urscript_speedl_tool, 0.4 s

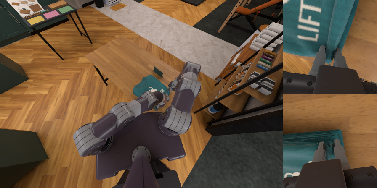R 305 900 507, -14 98 12, 76 18 -63, 22. L 151 900 333, -14 98 11, 75 17 -64, 22. Base. Camera 981, 0 89 45, 100 0 0

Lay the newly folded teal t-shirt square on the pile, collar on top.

speedl(in_tool([0.000, 0.030, -0.012, -0.07, 0.01, 0.00]), a=5) # right
rq_move(196) # right
speedl(in_tool([-0.002, 0.031, -0.009, -0.05, 0.01, -0.01]), a=5) # left
rq_move(195) # left
set_base([0.000, 0.000, 0.000])
